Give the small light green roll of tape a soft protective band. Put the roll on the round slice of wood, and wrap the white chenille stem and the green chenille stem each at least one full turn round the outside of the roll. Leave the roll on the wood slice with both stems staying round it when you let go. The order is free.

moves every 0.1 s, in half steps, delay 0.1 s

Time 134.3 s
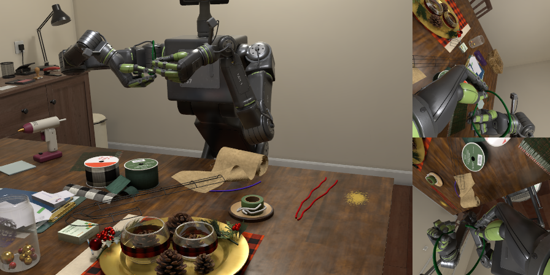C517 R454565640599500488500600496000t515537626i523551626m508551627r490541560l479540554e373563712 L460554622401500512510450586000t515463626i524449626m507449627r490459559l478459554e538613642

L504498502504500500500
R502498501 L502498501
hold
R502498501496500500500 L503498504503500499500
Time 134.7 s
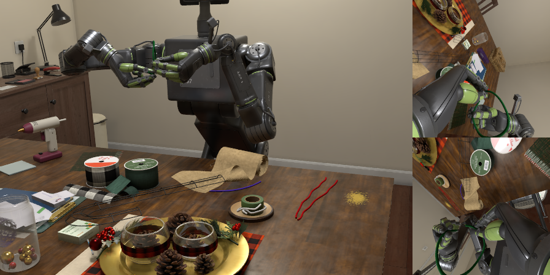C517 R453565639599500488498599489000t515537626i523551626m508551627r490541560l479540554e373563713 L460555622401500512510446584000t515463626i524449626m507449627r490459559l478459554e539611641

R500496496478502502500 L504500509513500498500
R499492488461502505500 L506504514524502497500
R498490486449502507500 L504506518531504496500e495488493
R497488485442506508500 L503508520536506496500e509480487
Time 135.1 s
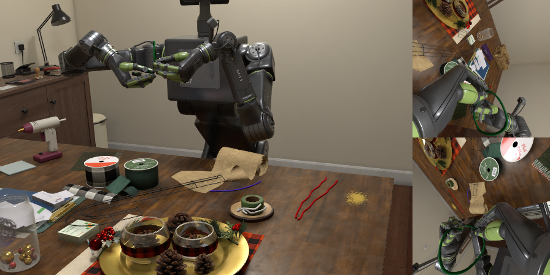C517 R453564637599500487496595469000t515537626i523551626m508551627r490541560l479540554e372564715 L460556624401500513510435576000t515463626i524449626m507449627r490459559l478459554e538610640

R498488486436510510500 L504508518539510494500e505482487
R500486487433516512500 L505510516540516492500e496484491
R499484488431522516500 L502510514541522490500e509480487
R498484490430524518500 L502510513541524490500e527474483
